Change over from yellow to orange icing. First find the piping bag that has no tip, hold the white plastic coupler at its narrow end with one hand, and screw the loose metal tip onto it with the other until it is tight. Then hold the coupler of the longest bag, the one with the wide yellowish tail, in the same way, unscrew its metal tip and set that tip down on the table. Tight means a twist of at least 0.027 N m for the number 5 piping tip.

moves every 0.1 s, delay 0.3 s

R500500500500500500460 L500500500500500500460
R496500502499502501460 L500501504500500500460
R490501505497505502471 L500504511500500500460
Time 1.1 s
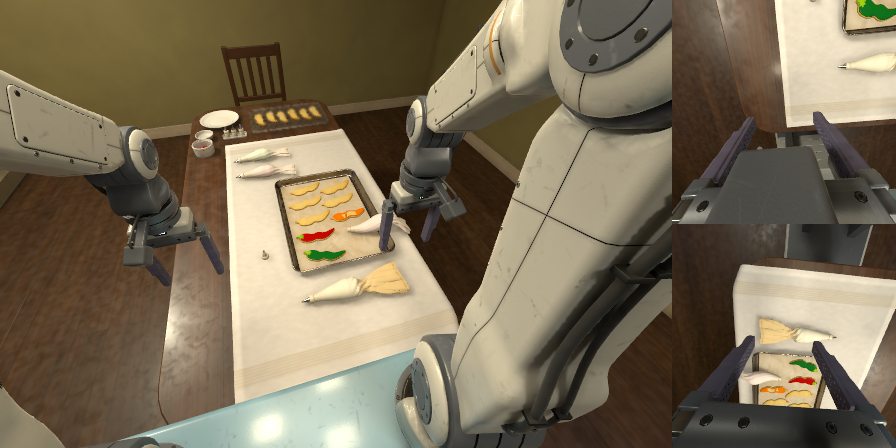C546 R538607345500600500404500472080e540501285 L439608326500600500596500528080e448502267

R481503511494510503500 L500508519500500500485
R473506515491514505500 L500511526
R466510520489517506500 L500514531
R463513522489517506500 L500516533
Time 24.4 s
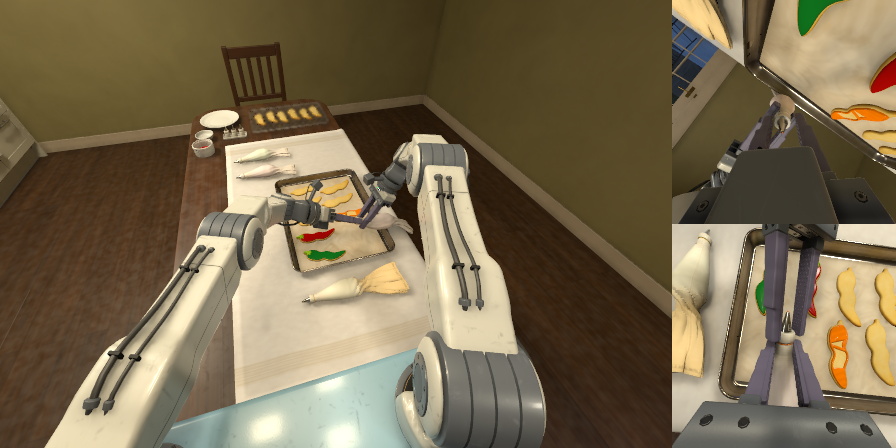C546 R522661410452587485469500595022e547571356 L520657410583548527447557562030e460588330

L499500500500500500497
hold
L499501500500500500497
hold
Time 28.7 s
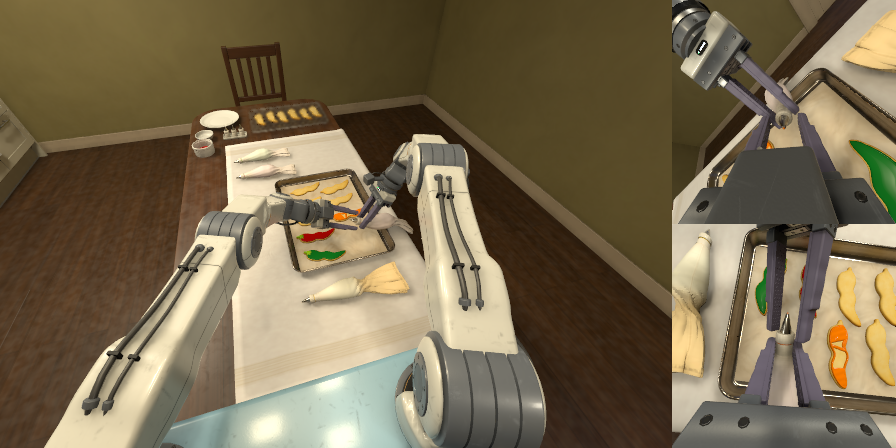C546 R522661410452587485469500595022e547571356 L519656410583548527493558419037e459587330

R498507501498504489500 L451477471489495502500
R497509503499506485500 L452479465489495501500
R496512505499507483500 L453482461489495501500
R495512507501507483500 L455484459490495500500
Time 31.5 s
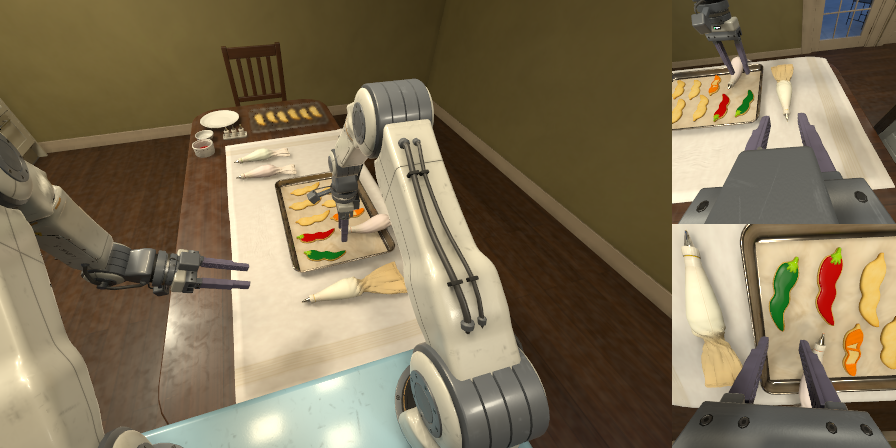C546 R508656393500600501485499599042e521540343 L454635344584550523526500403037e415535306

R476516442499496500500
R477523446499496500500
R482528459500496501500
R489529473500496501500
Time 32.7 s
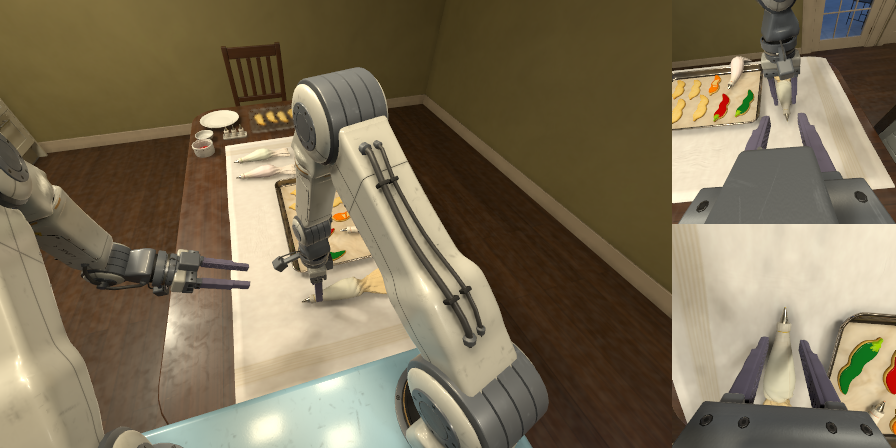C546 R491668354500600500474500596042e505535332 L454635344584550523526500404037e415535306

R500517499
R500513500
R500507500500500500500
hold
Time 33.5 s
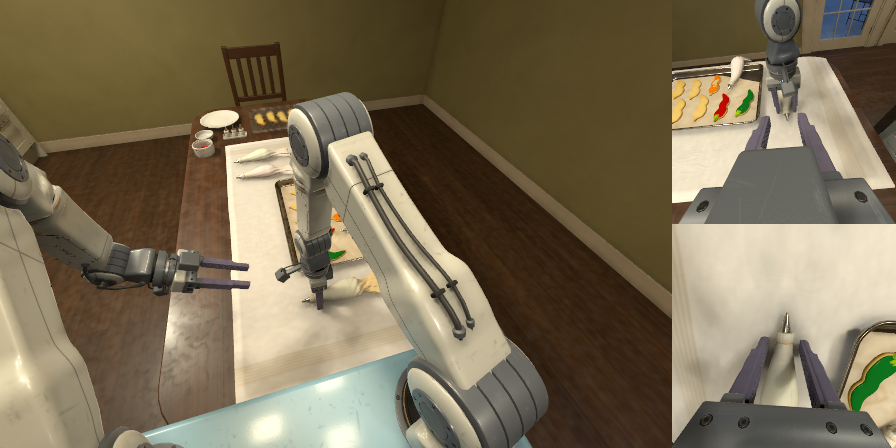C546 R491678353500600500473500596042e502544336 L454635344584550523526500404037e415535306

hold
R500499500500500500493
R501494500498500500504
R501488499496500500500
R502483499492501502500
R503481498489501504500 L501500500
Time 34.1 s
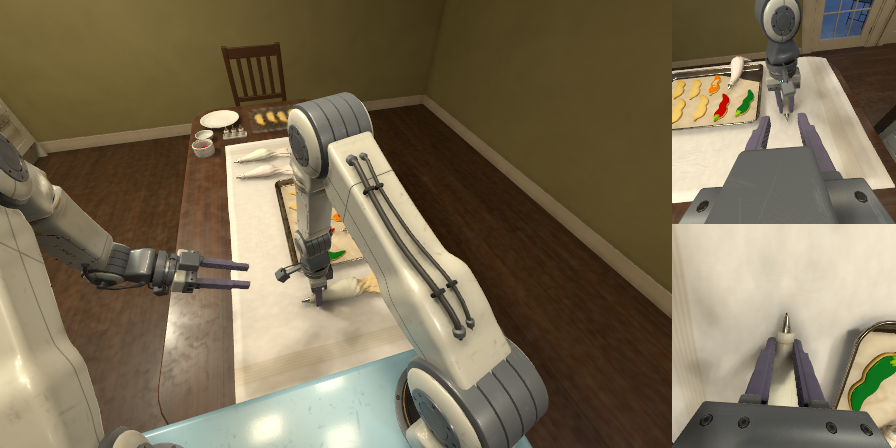C546 R491678353500600500473500596022e502544336 L454635344584550523526500404037e415535306

R503481499488501507500 L505503501499499499500
R502483498489500509500 L511506502498499498500
R502485499491500512500 L517511504497498497500
R502487500493501513500 L522514506497498496500
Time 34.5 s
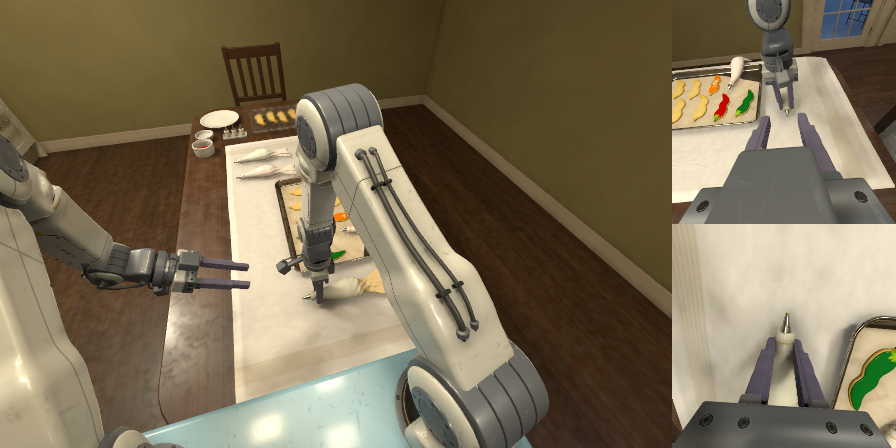C546 R492673353498600492474507596022e505540336 L454635344584550523526500404037e415535306

R502488501496501514500 L524516506497497496500
R502490501498501515500 L525516506497497496500
R502490502500501515500 L524517506497497496500
R502491502501501515500 L525517506496498497500
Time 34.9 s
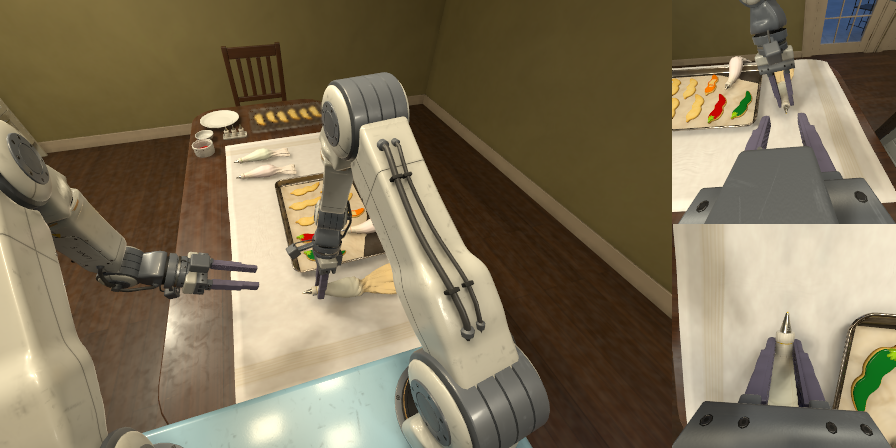C546 R493667353485597480473515595022e513538339 L459638345585547523528496404037e417538309

R501491502503501514500 L525517506496498497500
R501492502505502513500 L525516506496498497500
R501493503505502511500 L525516506496497497500
R501495502505502509500 L524515506496497498500
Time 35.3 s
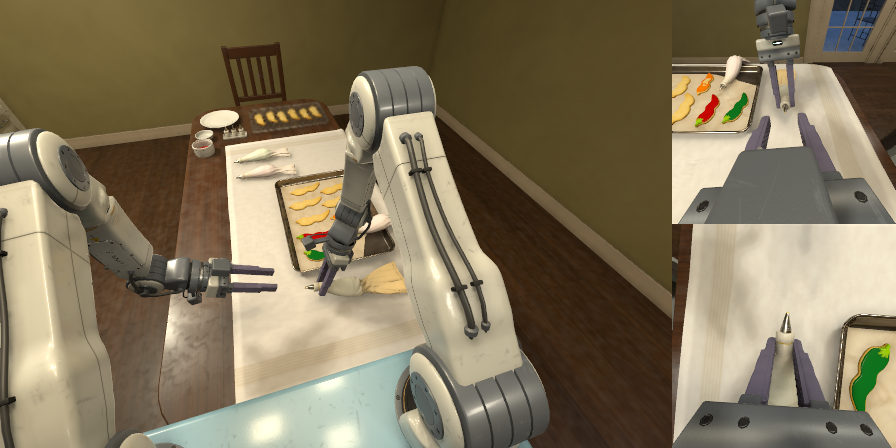C546 R493664353467592479472511595022e521537341 L468644347586544524531491405037e421545315

L521513505497498498500
R500499500 L517509504498498499500
L510505502498499499500
L505502501
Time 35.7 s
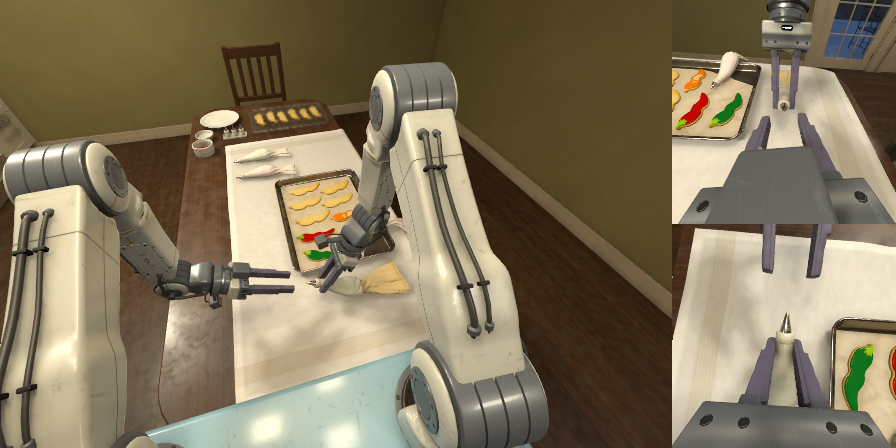C546 R494662354453587485473502596022e527536341 L477650350587542524533485407037e426551321

R500499500
hold
hold
L508504503500501500500
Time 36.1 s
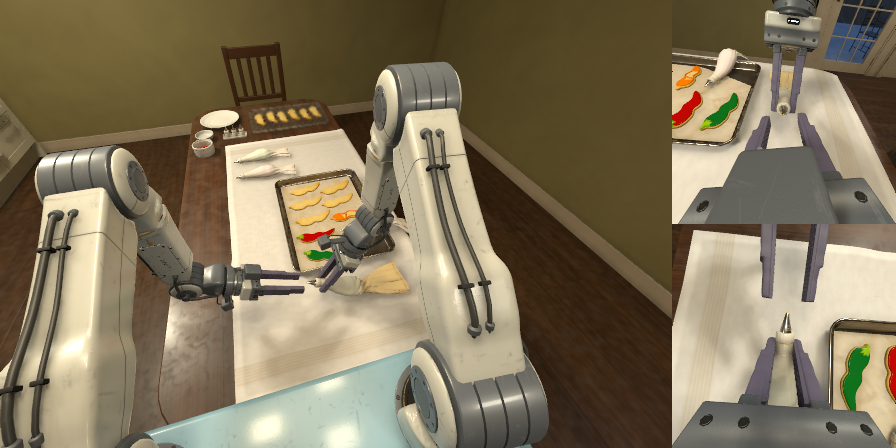C546 R494661354452587487473500596022e528536341 L482653351587542524534482408037e430554323

L517509506500502499500
L523511507499502499500
L523511506
L517507504
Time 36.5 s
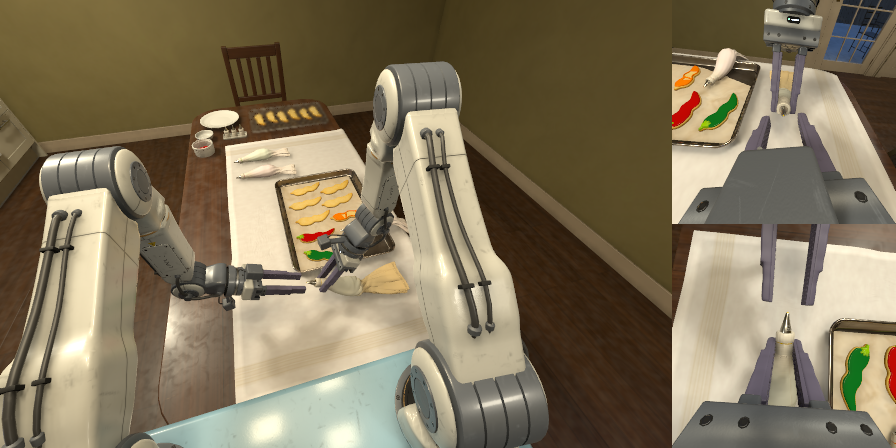C546 R494661354452587487473500596022e528536341 L484653351588542524534482408037e430554323

L512506503
hold
hold
hold
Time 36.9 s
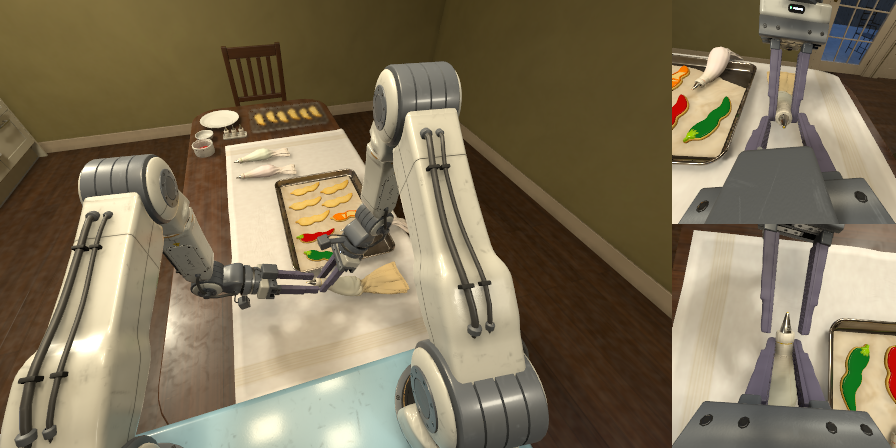C546 R494661354452587487473500596022e528536341 L491657353588541522532480407037e436558326

L500500500500500500497
hold
L500500500500500500497
hold
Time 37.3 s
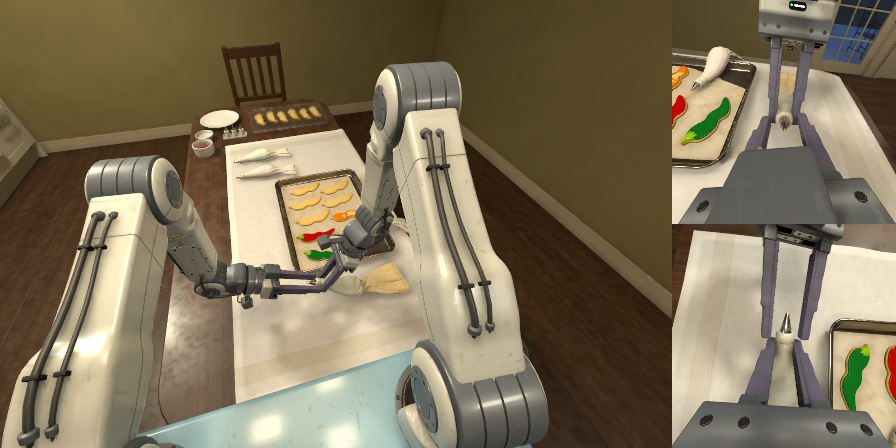C546 R494661354452587487473500596022e528536341 L492658354588541522532481407037e438559326

L500499499500500500497
hold
L500499500500500500497
L500500500
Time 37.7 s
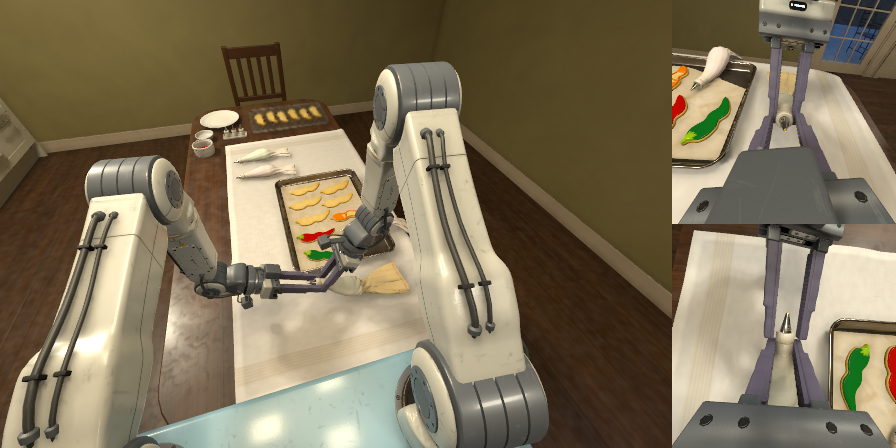C546 R494661354452587487473500596022e528536341 L492658354588541522532481407028e438559326

L500500500500500500497
hold
L500500500500500500497
hold
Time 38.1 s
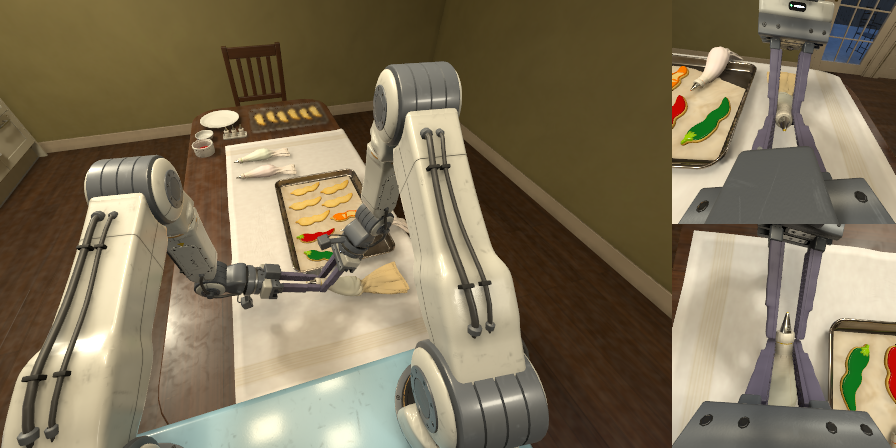C546 R494661354452587487473500596022e528536341 L492657354588541522532481407023e438559326

L500500500497499499497
L500500500480491495500
L500500500461482490500
L500500500447475487500
L500500500442473486500
L500500500441473486500
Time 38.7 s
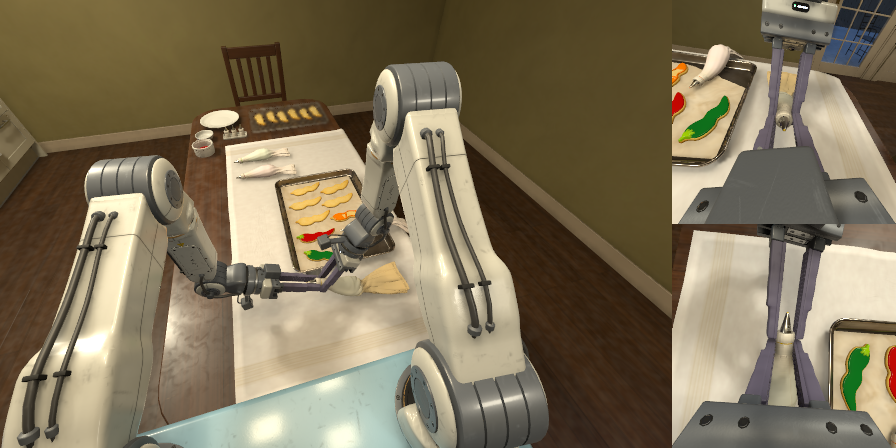C546 R494661354452587487474500596022e528536341 L492657354588541522535473410023e438559326

L499500500441473486500
L499500500441472486500
L499500501441472486500
L499500501441472485500
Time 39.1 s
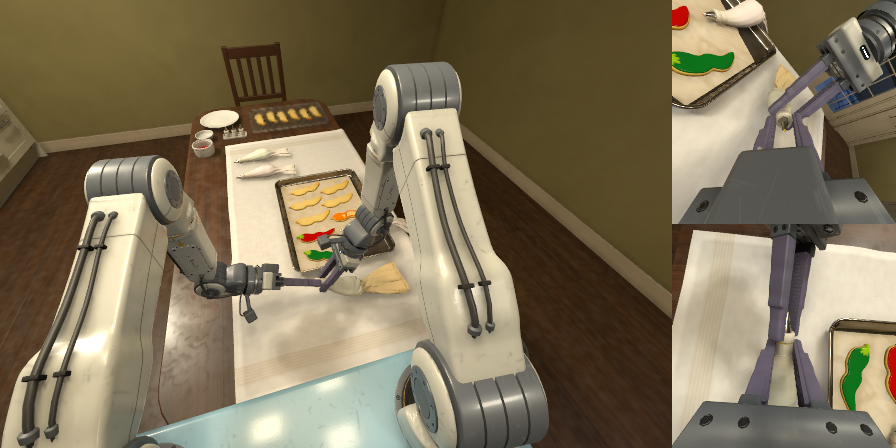C546 R494661354452587487473500596022e528536341 L492657353588541522547420461023e438559326

L499501501441472485500
L499501500441472486497
L500501500440473486500
L500500500440473486497
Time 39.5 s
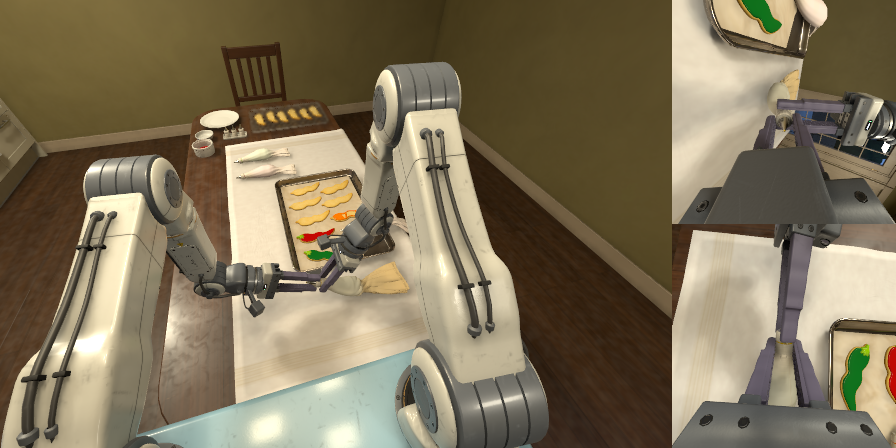C546 R494661354452587487474500596022e528536341 L492657353589541522530413540023e438559326

L500500500441473485500
L500500500441472486500
L500500500441472486500
L500500500441473486500
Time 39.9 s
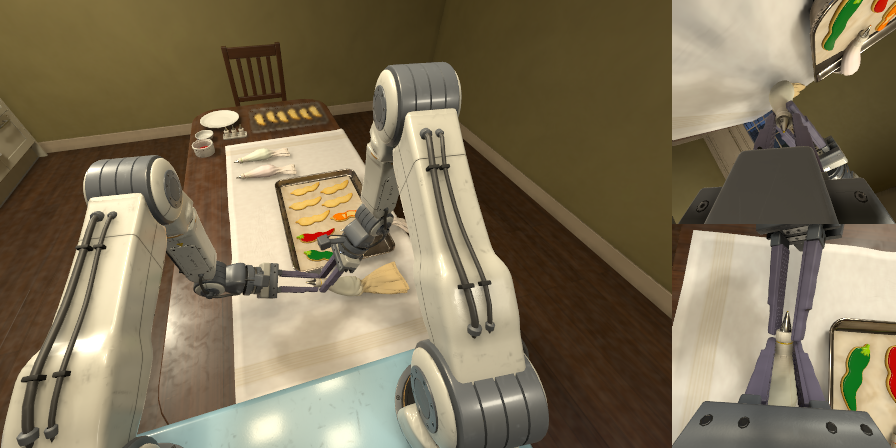C546 R494661354452587487474500596022e528536341 L492657354589541522494463593022e437559326

L500500500441473485500
L500501500441473485500
L500501500440473486500
L499501500440473486500
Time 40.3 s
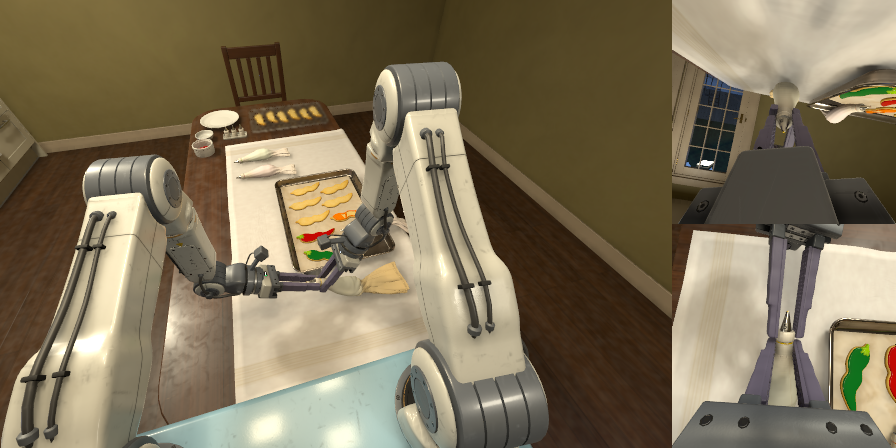C546 R494661354452587487474500596022e528536341 L492657354588541522462536585022e437559326

L499500500441473486500
L500500500441472486500
L500500500441472486500
L500500500441472486500
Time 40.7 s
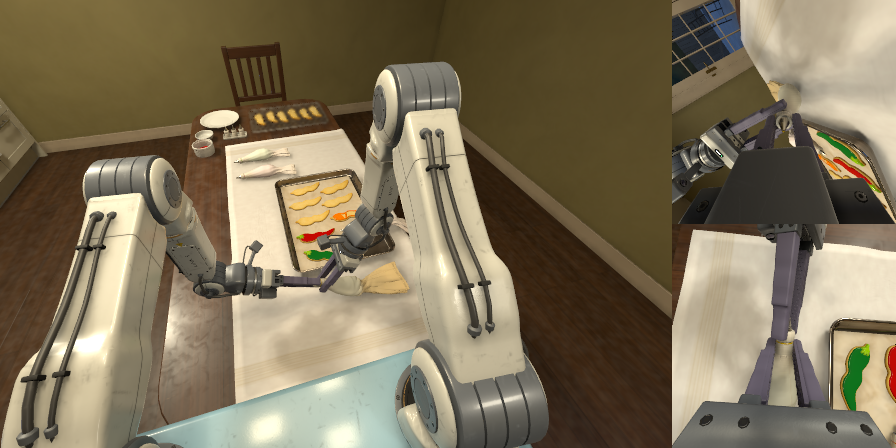C546 R494661354452587487474500596022e528536341 L491657354589541522455586523022e437559326

L500501500441473486500
L500501500440473486500
L500501500444475487500
L499501500461482491500
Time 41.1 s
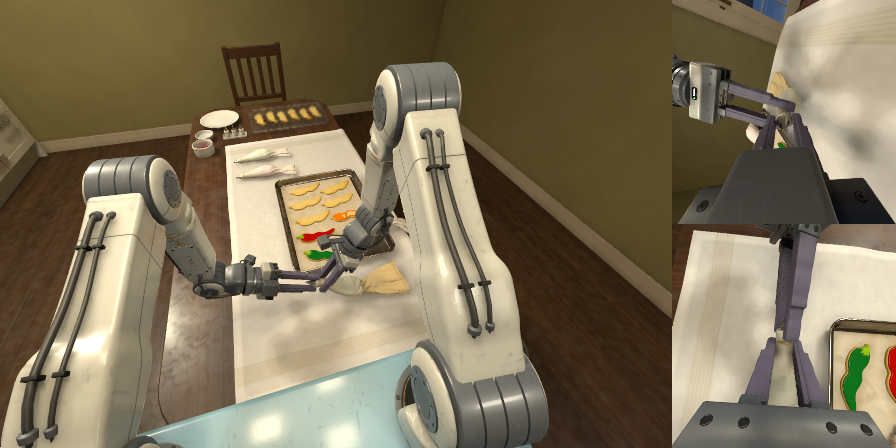C546 R494661354452587487474500596022e528536341 L491657354589541522477581446022e437559326

L500501500480491496500
hold
hold
hold
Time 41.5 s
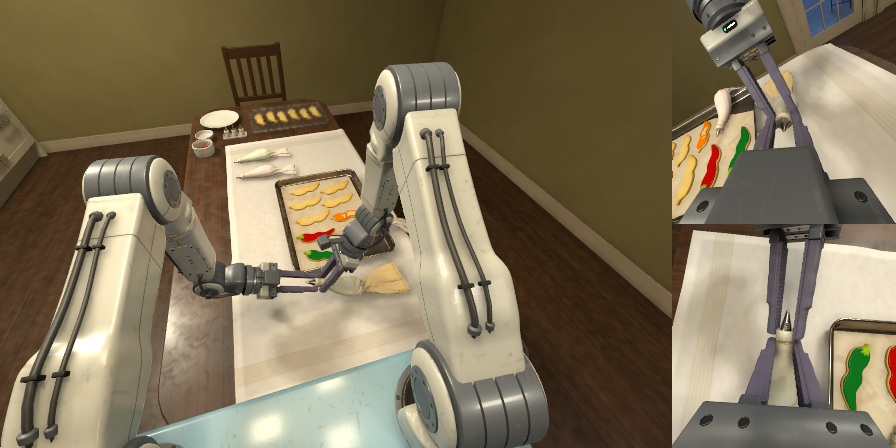C546 R494661354452587487474500596022e528536341 L491657354589541522510531405022e437559326

L500501500500500501509
hold
L500500499501501500500
hold
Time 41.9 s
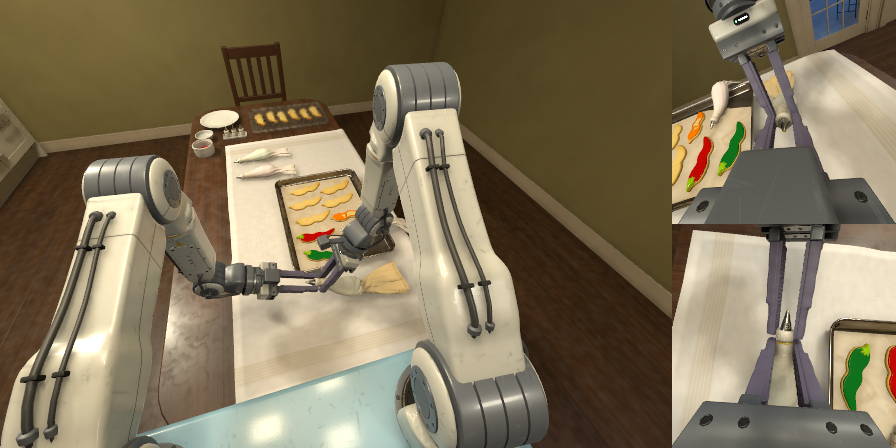C546 R494661354452587487474500596022e528536341 L491657354589541522513525404022e437559326

L500499500504502501500
L500500500520509505500
L500500500540518510500
L500500500554525513500
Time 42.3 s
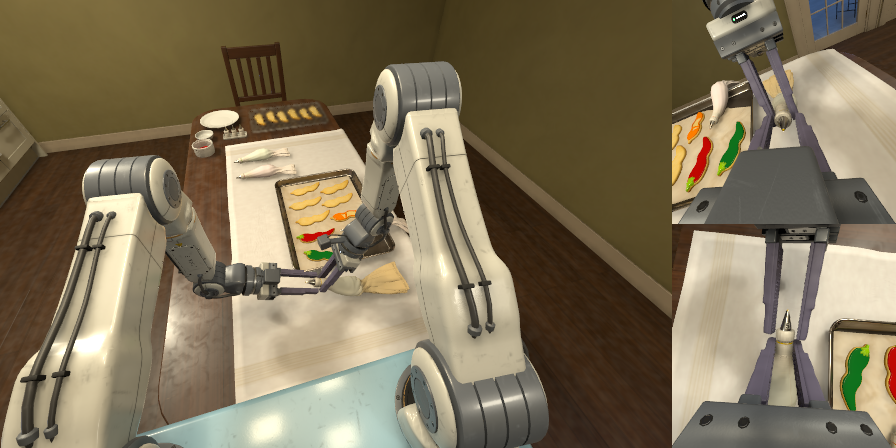C546 R494661354452587487473500596022e528536341 L491657353589541522512525404031e437559326

L500499500558527514500
L500499500559528515500
L500500500560528515500
L500500500560528515500
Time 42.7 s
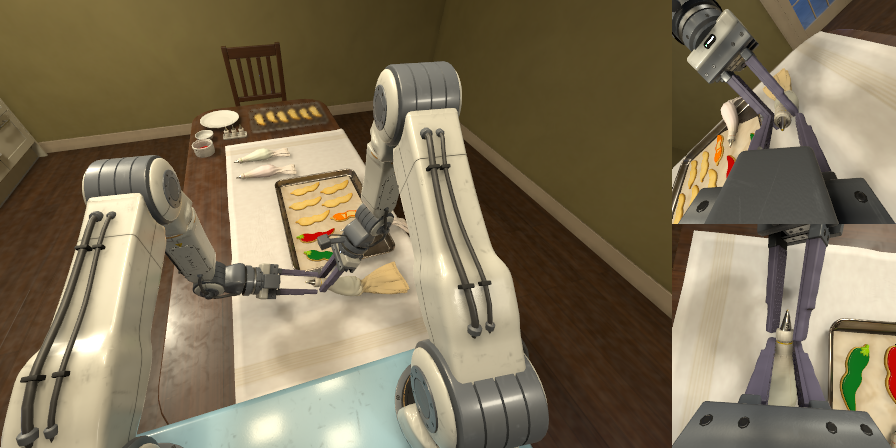C546 R494661354452587487473500596022e528536341 L491657353588541522492560421031e437559326

L500500500560528514500
L500500500559528514500
L500500500559527514500
L500500500560527514500
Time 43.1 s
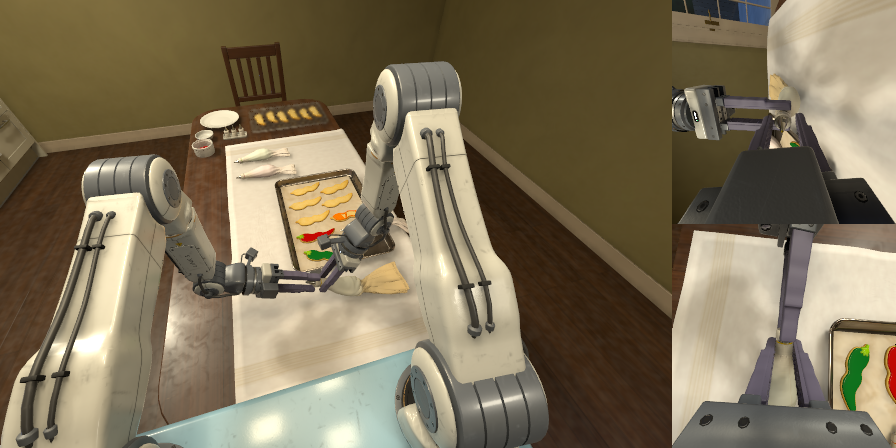C546 R494661354452587487473500596022e528536341 L491657353588541522460591489031e437559326

L500500500560527514500
L500500500560528515500
L500500500559528515500
L500500500559528515500
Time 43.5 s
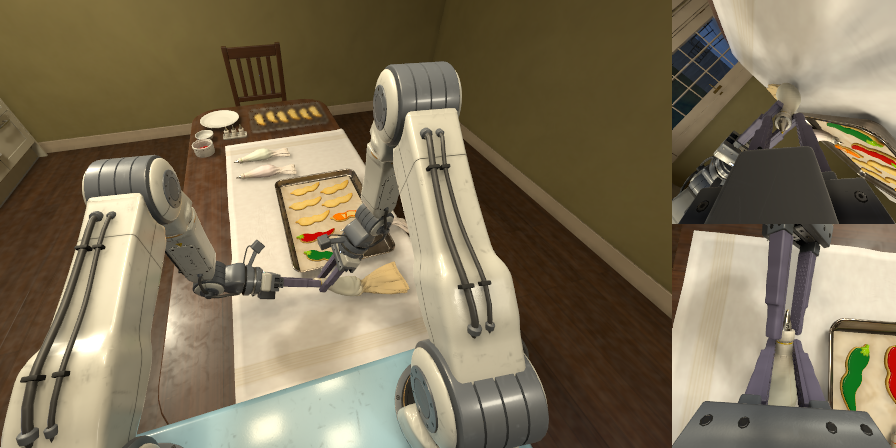C546 R494661354452587487473500596022e528536341 L491657353588541522455562564031e437559326

L500500500560528515500
L500499500560528514500
L500499500560528514500
L500500500559527514500
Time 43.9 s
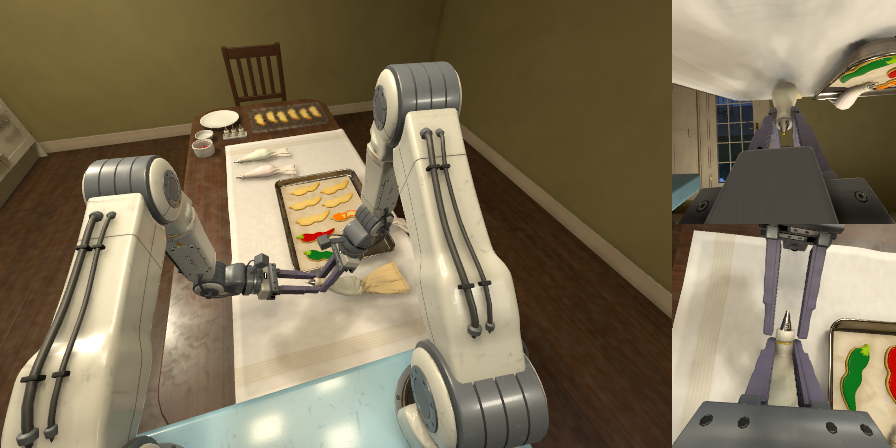C546 R494661354452587487473500596022e528536341 L491657354588541522479493598031e437559326

L500500500556526514500
L500500499539518510500
L500500500520509505500
hold
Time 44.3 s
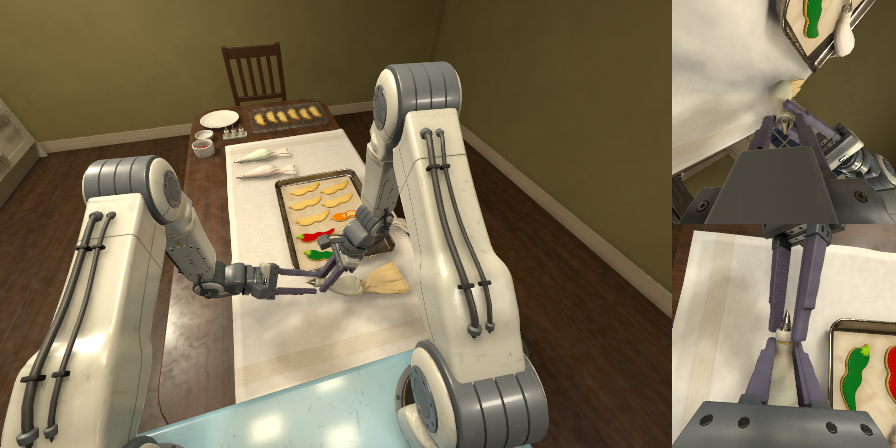C546 R494661354452587487473500596022e528536341 L491657354589541522517428567031e437559326

L500500500501500500497
L500500500500500500500
L500500500500500500497
hold
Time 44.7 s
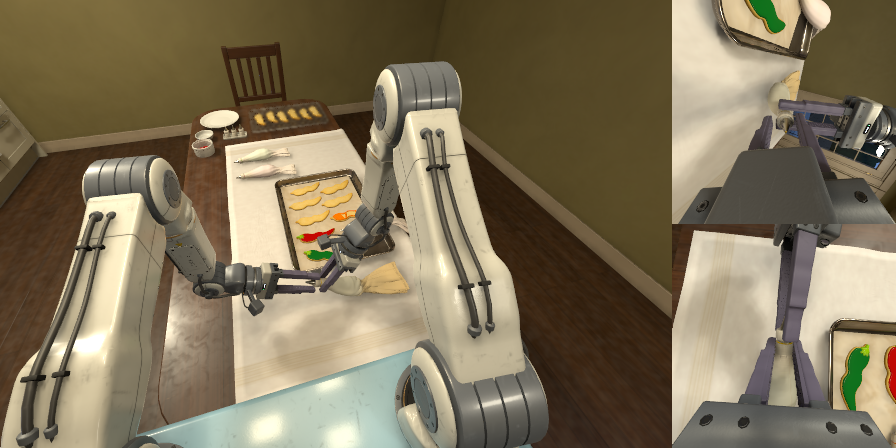C546 R494661354452587487473500596022e528536341 L491657354588541522532412535031e437559326

L500500499500500500497
hold
L500500499500500500497
hold
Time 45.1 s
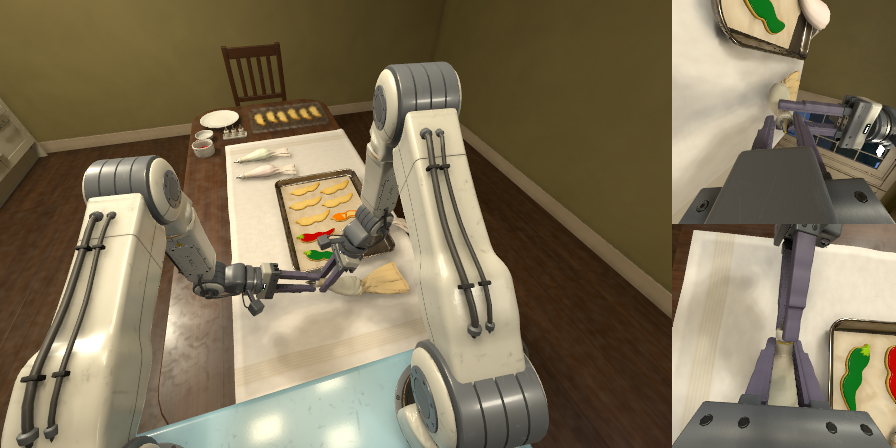C546 R494661354452587487473500596022e528536341 L491657354589541522532412534026e437559326

L500500500496499499497
L500500500479491495500
L500500500460482491500
L500500499446475487500
L500500499441473486500
